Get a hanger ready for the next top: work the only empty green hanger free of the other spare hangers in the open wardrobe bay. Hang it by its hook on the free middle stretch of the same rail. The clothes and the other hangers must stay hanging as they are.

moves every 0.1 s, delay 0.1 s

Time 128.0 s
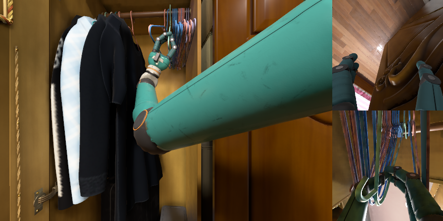C500 R505428377542410504410458509000t500498644i512502645m488503645e497514309 L390461259500600499575500566126t500575645i512426647m488426647e400424189 E459500

R501496502505500500500
R500498499505500500500
R499499492
R499500485
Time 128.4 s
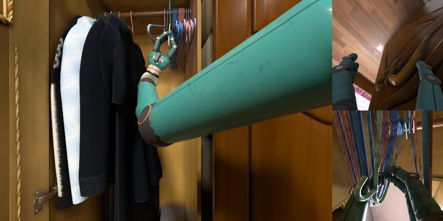C500 R505427377542410498410457506000t500498644i512502645m488503645e498512312 L390461259500600499575500566126t500575645i512426647m488426647e400424189 E459500

R498503478498500500500i500490495
R498506473496500500500
R498514474495500500500
R499521478494500500500
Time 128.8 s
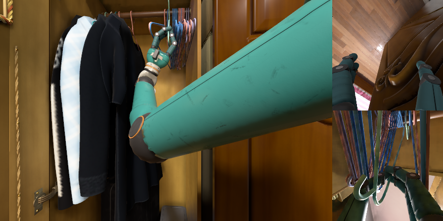C500 R505429366542409502410458508000t500498644i512502645m488503645e494521301 L390461259500600499575500566126t500575645i512426647m488426647e400424189 E459500

R499529483493500501500
R499535488492500501500
R499541494492500501500
R500544497492500501500
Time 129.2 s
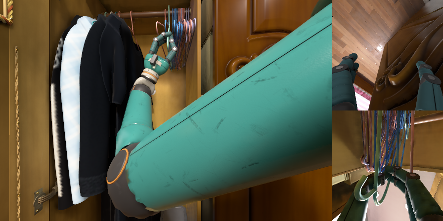C500 R504443360543411513410459513000t500498644i512502645m488503645e493531286 L390461259500600499575500566126t500575645i512426647m488426647e400424189 E459500

R500544499491500501500
R500542501491501501500
R500539505490501501500e507512483
R500537509489500501500e510513489
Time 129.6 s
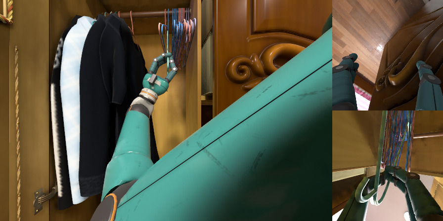C500 R504460360544413524410460518000t500498644i512502645m488503645e494536278 L390461259500600499575500566126t500575645i512426647m488426647e400424189 E459500

R499534513490500501500e508510493
R498533515492500500500e504505497
R494530513495500500500e502502501
R489527510497500501500t500510495i500491496m500493497
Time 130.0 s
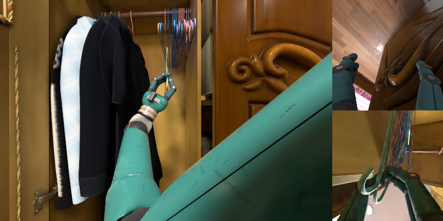C500 R503477366544418537411463525000t500498644i512502645m488502645e497540275 L390461259500600499575500566126t500575645i512426647m488426647e400424189 E459500

R484518506t500508496i500493497m500495497
R480509503
R478501501i500492496m500494497
R478494501t500510495i500491496m500493497
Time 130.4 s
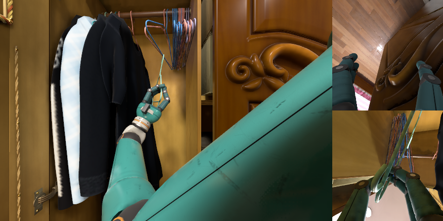C500 R496484369545420538411462526000t500498644i512503646m488502645e495538277 L390461259500600499575500566126t500575645i512426647m488426647e400424189 E459500

R479485499501500499500
R481478496504500499500
R486473492507499500500t500509495i500492496m500494497
R491470490509499499500t500508496
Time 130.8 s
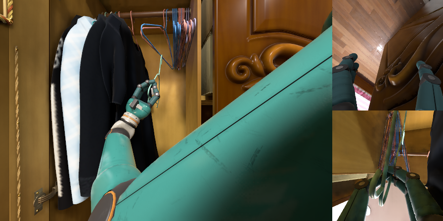C500 R487477368545418535411462524000t500498644i512502646m488503646e492533280 L390461259500600499575500566126t500575645i512426647m488426647e400424189 E459500

R494467489511499499500i500493497
R496465492513499499500t500509496i500493497
R498463498513498499500
R500464503513498499500t500508496
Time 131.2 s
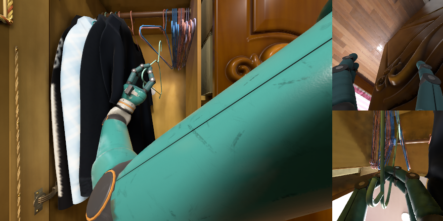C500 R484462363543412521410459516000t500498644i512502645m488503646e492529287 L390461259500600499575500566126t500575645i512426647m488426647e400424189 E459500

R501464506513497500500t500507497i500495498m500494498
R501465509512497500500
R501468508510498500500t500513493i500490496m500488494
R501474507507498499500
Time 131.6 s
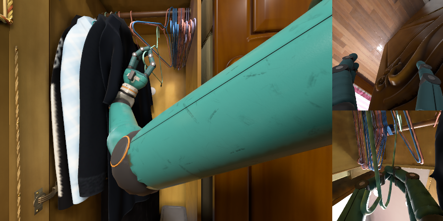C500 R485446366543410506410457504000t500498644i512501645m488505647e493519300 L390461259500600499575500566126t500575645i512426647m488426647e400424189 E459500

R500486504504499499500t500502499i500498499m500496498
Rt500513493i500489495m500489495
R500500500
hold
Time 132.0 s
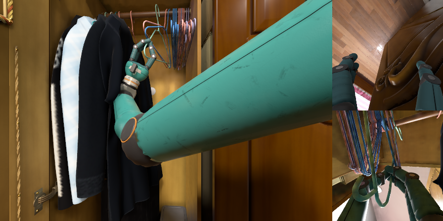C500 R485441367542409502409458501000t500498644i512501646m488503646e493517303 L390461260500600499575500566126t500575645i512426647m488426647e400424189 E459500

hold
hold
hold
hold
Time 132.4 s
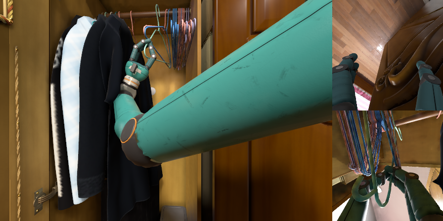C500 R485441367542409502409458501000t500498644i512501646m488503646e493517303 L390461259500600499575500566126t500575645i512426647m488426647e400424189 E459500

hold
hold
hold
hold
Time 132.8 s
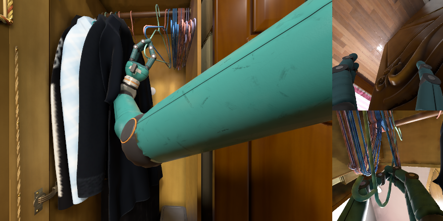C500 R485441367542409502409458501000t500498644i512501646m488503646e493517303 L390461259500600499575500566126t500575645i512426647m488426647e400424189 E459500

hold
hold
hold
hold
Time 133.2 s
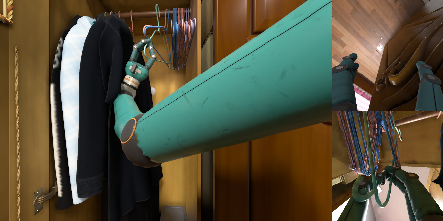C500 R485441367542409502409458501000t500498644i512501646m488503646e493517303 L390461259500600499575500566126t500575645i512426647m488426647e400424189 E459500

R499508498499499500500
R499518497498500500500
R499525496495501500500
R499528496492501500500
R500527501490501500500
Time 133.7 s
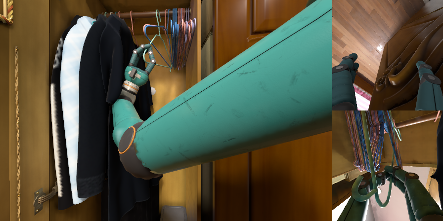C500 R484449366542410508409458504000t500498644i512501646m488503646e493524297 L390461260500600499575500566126t500575645i512426647m488426647e400424189 E459500

R502523508490502501500
R505519515489503501500
R506517519489503500500
R506519515489503500500
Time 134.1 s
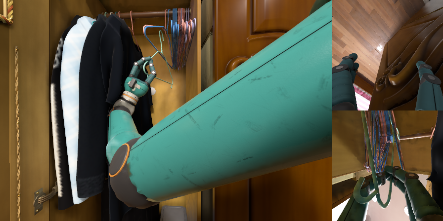C500 R486459371543412521410459514000t500498644i512501646m488503646e493526293 L390461260500600499575500566126t500575645i512426647m488426647e400424189 E459500

R506523508489502501500
R505528501490501501500
R503530496493500501500
R501531494495500500500
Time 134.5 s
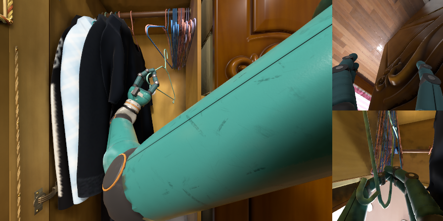C500 R488470374545417533411461523000t500498644i512501646m488503646e493531286 L390461259500600499575500566126t500575645i512426647m488426647e400424189 E459500

R499531493496500500500
R496530493496500500500
R493526494
R495515497499500501500
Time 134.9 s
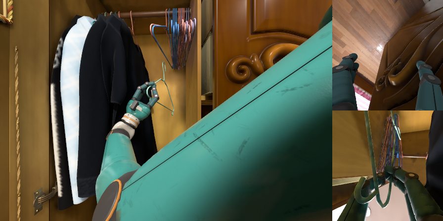C500 R487484371544419539411463525000t500498644i512501646m488503646e494534281 L390461259500600499575500566126t500575645i512426647m488426647e400424189 E459500

R498505499
hold
hold
hold
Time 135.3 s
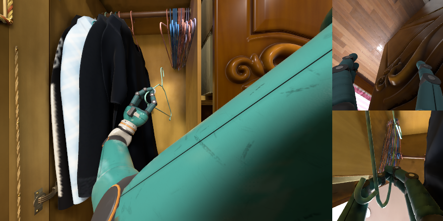C500 R486487370545420539411462526000t500498644i512501646m488503646e494534281 L390461259500600499575500566126t500575645i512426647m488426647e400424189 E459500

hold
hold
hold
hold
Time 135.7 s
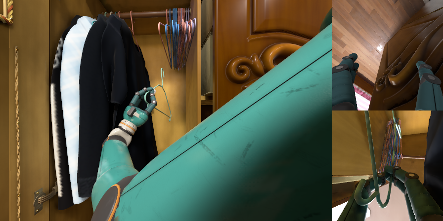C500 R486487370545420539411462526000t500498644i512501646m488503646e494534281 L390461259500600499575500566126t500575645i512426647m488426647e400424189 E459500

R499498499501497499500
R497496498501494499500
R495491496502492500500
R495485495503491500500
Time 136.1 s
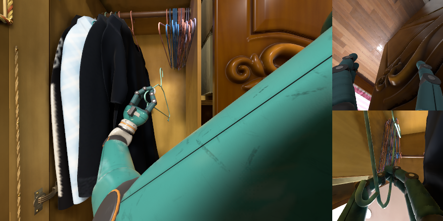C500 R485485370542419541409463520000t500498644i512501646m488503646e494535279 L390461259500600499575500566126t500575645i512426647m488426647e400424189 E459500

R496478494503491500500
R496472492504493500500
R497468491507495501500
R499467491509497501500
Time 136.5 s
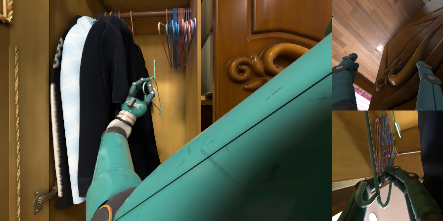C500 R483474367538417541408461506000t500498644i512501646m488503646e493535277 L390461259500600499575500566126t500575645i512426647m488426647e400424189 E459500

R500466492510498501500
R500466494511499501500
R500466499512500502500
R501468505513500502500
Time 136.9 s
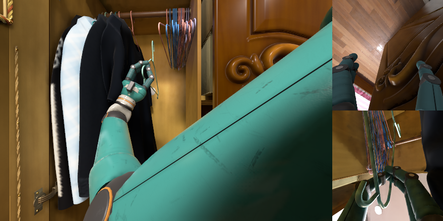C500 R483459363539412528409459498000t500498644i512501646m488503646e492531284 L390461259500600499575500566126t500575645i512426647m488426647e400424189 E459500

R501469509513500502500
R501471510513500501500
R502474509511500501500
R501479508508500501500
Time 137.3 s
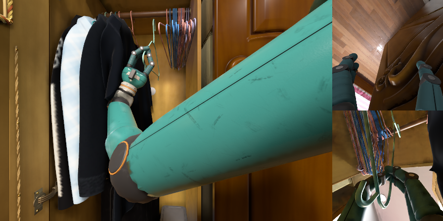C500 R484446367541409511410458490000t500498644i512501646m488503646e493521299 L390461259500600499575500566126t500575645i512426647m488426647e400424189 E459500

R500488504
R500496501501500500500
hold
hold
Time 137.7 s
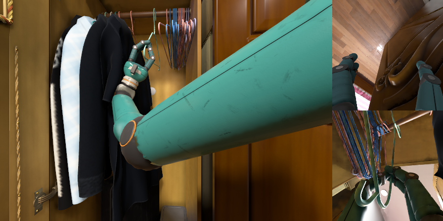C500 R484442368542409506410458488000t500498644i512501646m488503646e493518302 L390461259500600499575500566126t500575645i512426647m488426647e400424189 E459500

hold
hold
hold
hold
